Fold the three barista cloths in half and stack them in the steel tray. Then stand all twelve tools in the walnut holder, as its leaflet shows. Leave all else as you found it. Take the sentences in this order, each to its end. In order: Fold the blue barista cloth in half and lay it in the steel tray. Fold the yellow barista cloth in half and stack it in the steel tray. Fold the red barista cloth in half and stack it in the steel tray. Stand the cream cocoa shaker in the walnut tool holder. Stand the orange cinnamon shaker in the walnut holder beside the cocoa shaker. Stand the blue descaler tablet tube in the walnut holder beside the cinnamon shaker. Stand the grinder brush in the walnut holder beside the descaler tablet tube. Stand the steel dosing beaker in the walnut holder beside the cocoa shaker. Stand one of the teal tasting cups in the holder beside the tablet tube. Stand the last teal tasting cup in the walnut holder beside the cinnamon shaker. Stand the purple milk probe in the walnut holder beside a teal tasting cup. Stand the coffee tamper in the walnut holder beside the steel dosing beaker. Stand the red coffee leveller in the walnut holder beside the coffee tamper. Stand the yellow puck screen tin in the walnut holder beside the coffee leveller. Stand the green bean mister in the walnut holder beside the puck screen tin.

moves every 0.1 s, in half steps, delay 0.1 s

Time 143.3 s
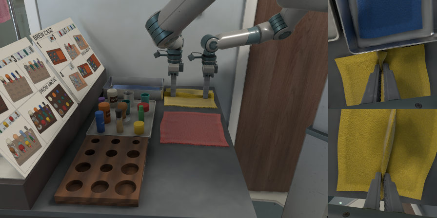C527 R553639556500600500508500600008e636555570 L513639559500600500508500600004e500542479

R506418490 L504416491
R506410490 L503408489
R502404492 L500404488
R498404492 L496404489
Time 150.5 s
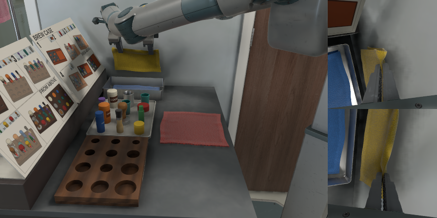C527 R485598597504579561504439579005e567535557 L445597599504579561505439579004e477542479

R506530499e496538497 L504528500e503538510
hold
hold
hold
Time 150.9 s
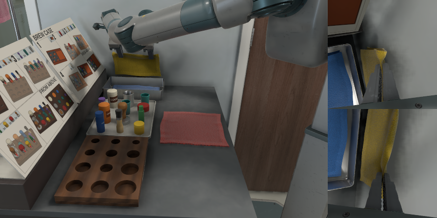C527 R485602597504579561504439579005e568540558 L445601599504579561504439579004e476547478

hold
hold
hold
hold
hold
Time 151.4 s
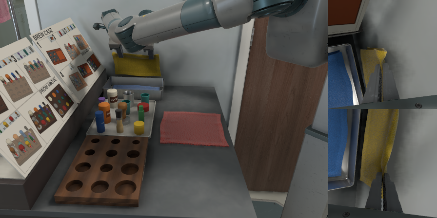C527 R485602597504579561504439579005e568540558 L445601599504579561505439579004e476547478

hold
hold
R504500498 L502504499
R504504498501500502500 L501512497
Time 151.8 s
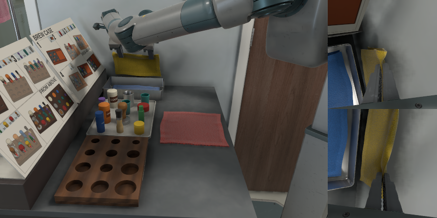C527 R485602597504579561504439579005e567540558 L445601599504579561505439579004e476547479

R504512498 L502522499
R504522498 L502526499
R503530501503500501500 L502530499
R502534499 L501534497
